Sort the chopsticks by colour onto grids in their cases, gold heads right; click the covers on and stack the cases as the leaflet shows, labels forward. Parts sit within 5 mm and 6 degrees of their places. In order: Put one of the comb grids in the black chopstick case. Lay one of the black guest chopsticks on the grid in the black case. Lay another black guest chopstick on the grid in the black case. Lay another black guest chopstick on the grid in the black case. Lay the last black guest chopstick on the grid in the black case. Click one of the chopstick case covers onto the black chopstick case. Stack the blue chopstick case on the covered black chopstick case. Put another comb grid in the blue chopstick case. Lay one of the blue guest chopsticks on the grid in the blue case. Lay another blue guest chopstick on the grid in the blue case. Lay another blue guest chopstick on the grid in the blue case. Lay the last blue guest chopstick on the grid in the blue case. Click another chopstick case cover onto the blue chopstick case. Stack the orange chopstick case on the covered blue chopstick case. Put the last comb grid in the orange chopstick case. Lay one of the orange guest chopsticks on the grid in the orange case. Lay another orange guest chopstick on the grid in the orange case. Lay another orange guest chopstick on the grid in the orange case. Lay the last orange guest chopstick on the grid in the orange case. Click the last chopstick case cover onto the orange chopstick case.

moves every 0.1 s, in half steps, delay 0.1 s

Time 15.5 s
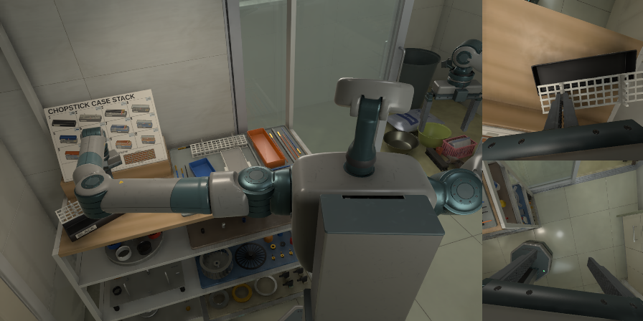C538 R662670496500600500600500491128e716617432 L355722498492600505423496437005e393651416

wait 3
L504496498
hold
hold
L502496498
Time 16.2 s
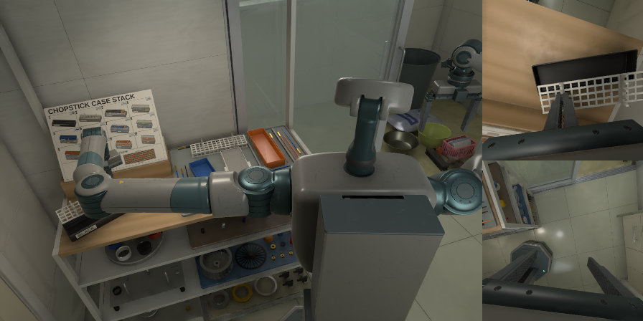C538 R662670496500600500600500491128e716617432 L355722498492600505423497437005e393651416

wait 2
L504496496
L507496493
L513496483
L520496474
L529496464e501508460
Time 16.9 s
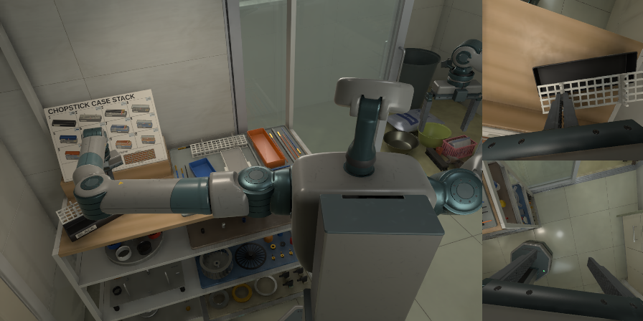C538 R662670496500600500600500491128e716617432 L357722496491600505423496437005e393651413

L534498459e502510452
L531502462500498498500
L525510470
L516516481
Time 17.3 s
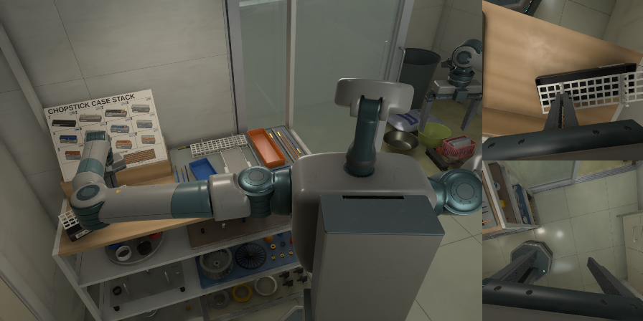C538 R662670496500600500600500491128e716617432 L362723490492600505423497436005e393652406

L509520489500500500500
L504514494
L504506498
L506500498
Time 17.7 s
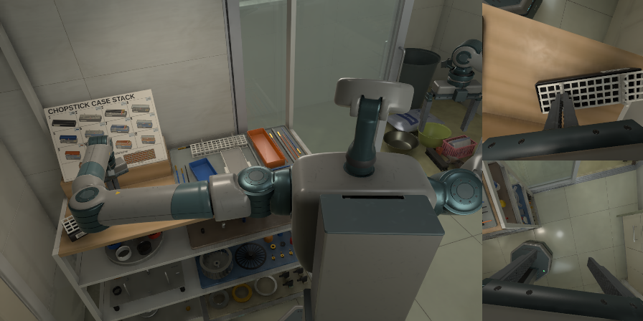C538 R662670496500600500600500491128e716617432 L363726489492600505423497436005e393653404

L506500498498500500500
L504502498494500496500
L504504498489500489500
L502506498489500489500
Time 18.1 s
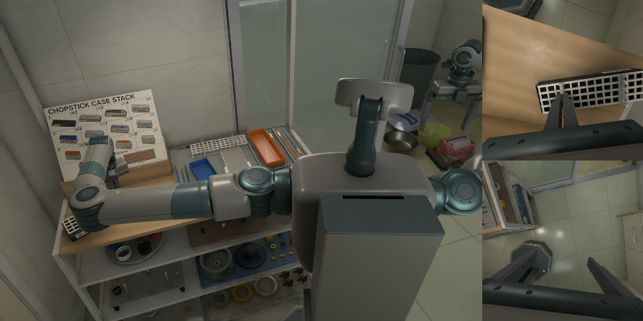C538 R662670496500600500600500491128e716617432 L363726489494600502423497436005e393652407

L502506498493500489500
L502504498497500494500
L500502498500500496500
L500500498
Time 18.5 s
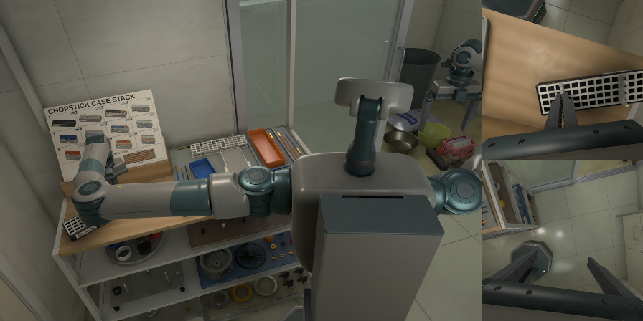C538 R662670496500600500600500491128e716617432 L363728489499600499423499436005e393652410

hold
hold
hold
L502502498
L500508498
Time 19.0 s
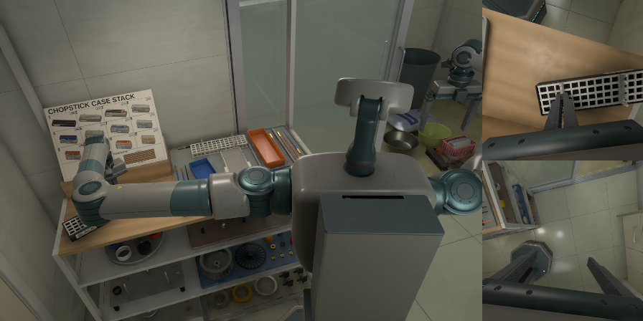C538 R662670496500600500600500491128e716617432 L363728489500600500423499436005e393652410

L500520498
L500528498500500498500
L500528498
L500522498500500500500
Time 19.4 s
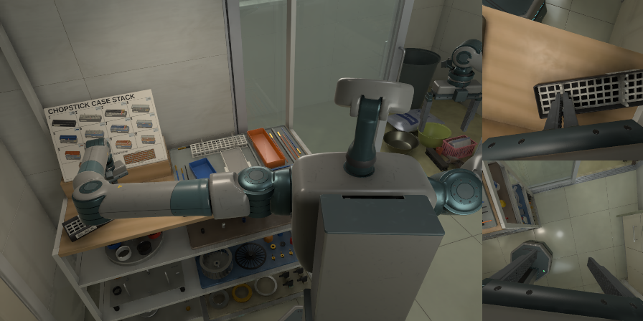C538 R662670496500600500600500491128e716617432 L363733489501600499423500436005e393652411

hold
hold
hold
hold
L502498498500500500510
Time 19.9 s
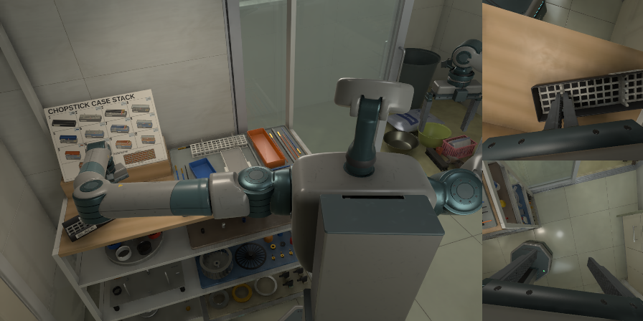C538 R662670496500600500600500491128e716617432 L363734489500600499423500436005e393652411

L502498498500500500509
hold
hold
L500492498
L500482498
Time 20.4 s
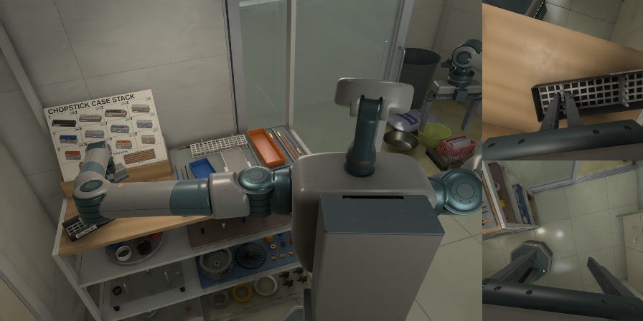C538 R662670496500600500600500491128e716617432 L363734489500600499423500436014e393652411

L504462498
L512436501500498500500
L536426505500494500500
L567430510500488500500e503504490
